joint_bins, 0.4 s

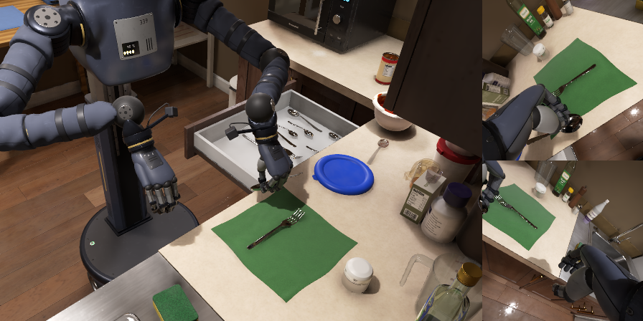R joints 60 49 -64 116 42 -81 60, 542 -188 1023, 0 0 -100, 100 1 0, 34, tips 15 22 125, 21 71 126, 4 71 125, -12 72 122, -27 74 109. L joints 66 22 -70 83 45 -81 55, 620 76 974, -18 0 -98, -98 1 18, 0, tips 15 -39 124, 22 -50 125, 4 -51 126, -12 -47 122, -27 -49 109. Torso joints 775. Base. Camera 1175 -554 1741, -56 54 -63, 65 76 7

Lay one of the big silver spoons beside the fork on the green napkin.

128 128 128 128 128 128 128 89 128 128 128 128 128 128 128 128 128 128 128 128 128 128 128 134 83 121 88 120 129 135 0 128 128 128 128 128 128 128 128 128 128 128 128 128 128 128 128 128 128 128
